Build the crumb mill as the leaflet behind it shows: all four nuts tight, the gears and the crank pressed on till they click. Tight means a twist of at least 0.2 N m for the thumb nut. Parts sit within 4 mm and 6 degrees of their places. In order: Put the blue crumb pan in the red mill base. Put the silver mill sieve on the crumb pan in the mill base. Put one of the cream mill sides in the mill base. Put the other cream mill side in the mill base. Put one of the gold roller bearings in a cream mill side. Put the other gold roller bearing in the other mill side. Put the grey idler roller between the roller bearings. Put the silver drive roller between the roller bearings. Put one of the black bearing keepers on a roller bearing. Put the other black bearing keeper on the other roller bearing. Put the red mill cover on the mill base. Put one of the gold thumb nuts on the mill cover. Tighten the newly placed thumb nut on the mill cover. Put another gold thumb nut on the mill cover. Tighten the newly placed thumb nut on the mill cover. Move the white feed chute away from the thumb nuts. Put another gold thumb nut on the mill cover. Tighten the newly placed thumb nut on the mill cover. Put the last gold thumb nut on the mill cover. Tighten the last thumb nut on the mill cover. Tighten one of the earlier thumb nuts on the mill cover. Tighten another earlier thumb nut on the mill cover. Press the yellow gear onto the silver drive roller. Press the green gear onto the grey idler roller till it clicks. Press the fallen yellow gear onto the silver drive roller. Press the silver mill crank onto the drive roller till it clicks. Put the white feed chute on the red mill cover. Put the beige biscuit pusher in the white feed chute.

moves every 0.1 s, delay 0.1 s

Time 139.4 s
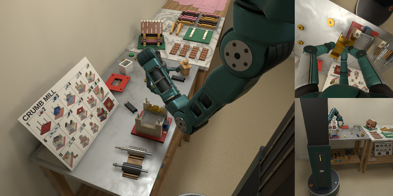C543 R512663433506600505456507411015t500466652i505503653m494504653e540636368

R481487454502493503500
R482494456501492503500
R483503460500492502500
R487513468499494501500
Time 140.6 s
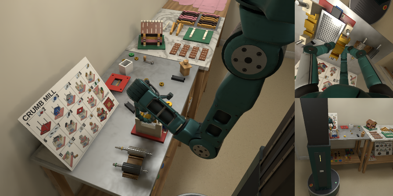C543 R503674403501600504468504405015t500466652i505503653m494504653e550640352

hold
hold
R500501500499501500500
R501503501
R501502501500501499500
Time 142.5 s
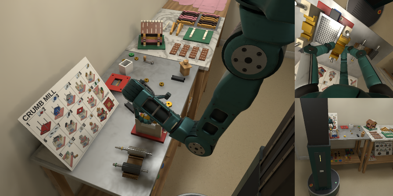C543 R503675403509600500467503406015t500466652i505503653m494504653e546639354

R501502499
R500503500
R499502500
R498500501
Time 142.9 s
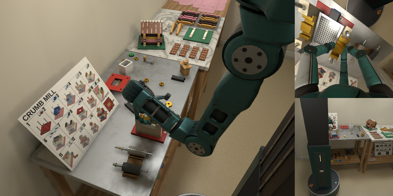C543 R503676403509600500467503406015t500466652i505503653m494504653e546639354

hold
hold
R501500500501500502500
R501501499502500504500
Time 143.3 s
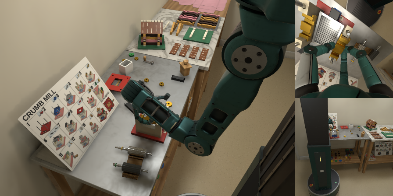C543 R503677403508600501467503406015t500466652i505503653m494504653e547639354

R501502499502500505500
R501502499502500505500
hold
hold
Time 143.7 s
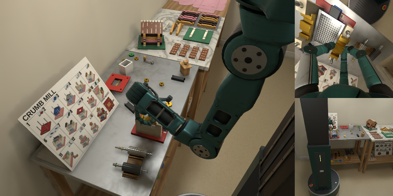C543 R503677403502600503467504406015t500466652i505503653m494504653e550640352

R500499500
hold
hold
R500505500
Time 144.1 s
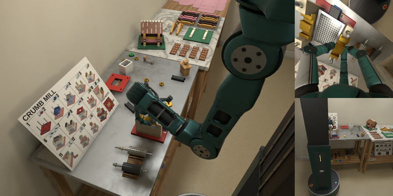C543 R503677403502600503467504406015t500466652i505503653m494504653e550640352

R500510500
R501512499
R500512499500500501500
R500512500
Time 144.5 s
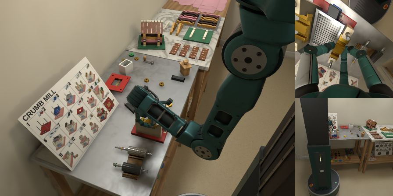C543 R503683403501600503467503406015t500466652i505503653m494504653e552640351

R500510500
hold
R500501500
hold
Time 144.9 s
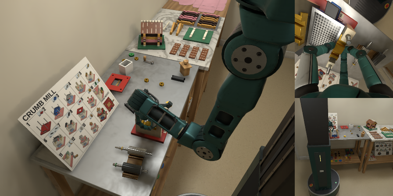C543 R503685403501600503467503406015t500466652i505503653m494504653e552640351

hold
R500501500t500508497i485491490m514492491
Rt500503499i495497497m505497497
Rt500499500i501500500m499500500
Rt500499500i501501500
Rt500498500i501501500m499501500
Rt500498500i502501499m498501499
Rt500494500i506503499m495503499
Rt500489500i517510498m486508499
Rt500485501i524514499m477513500
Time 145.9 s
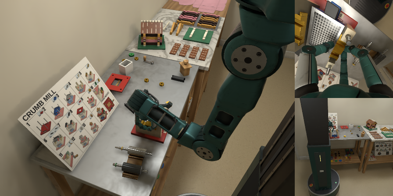C543 R503685403501600503467503406032t500458652i513507652m487508652e552640351

Rt500490500i521512500m480512500
Rt500497500
Rt500502500
Rt500504500
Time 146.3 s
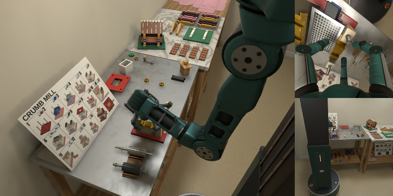C543 R503685403501600503467503406067t500449652i532519652m468519652e552640351

Rt500504500
Rt500504500
Rt500504500
Rt500505500
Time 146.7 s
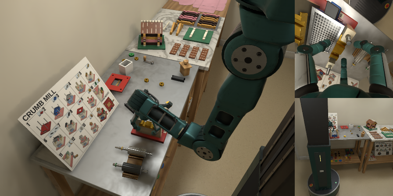C543 R503685403501600503467503406066t500454652i533519652m467519652e552640351

Rt500505500
Rt500505500
Rt500504500
Rt500503500
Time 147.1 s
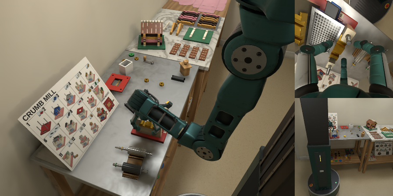C543 R503685403501600503467503406061t500460652i533519652m467519652e552640351

hold
hold
R500489500
R500477500t500497500i503501500m497501500
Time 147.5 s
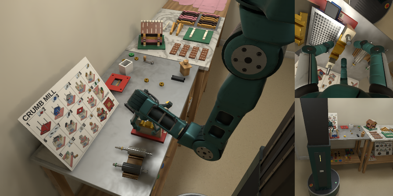C543 R503682403501600503467504406061t500462652i533519652m467519652e552640351

R500469500t500491500i507504500m493504500
R500467499499498500500t500486500i512507500m488507500
R499471496499492501500t500484500i515508500m485508500
R497477492499487503500t500487500i512507500m488507500
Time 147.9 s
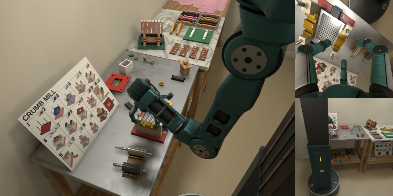C543 R502669402499600503474502403091t500445653i546527653m454527653e550640352

R495482484498485504500t500493500
R493486478498483504500
R492490475498482503500
R490493472497482503500
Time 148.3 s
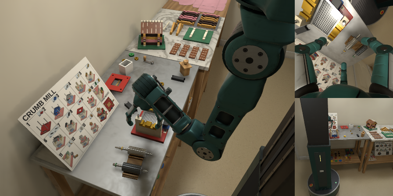C543 R500664393494600500497499400101t500441653i551529652m449529653e553640350

R489497470496482504500
R489501469496482504500
R489504468496482504500
R489507467496482503500
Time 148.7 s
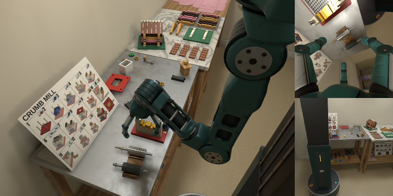C543 R495664380490599492524495403101t500441653i551529652m449529653e558640348

R488510468496482503500
R488513469496482503500
R489517470495483503500
R490519473495483502500
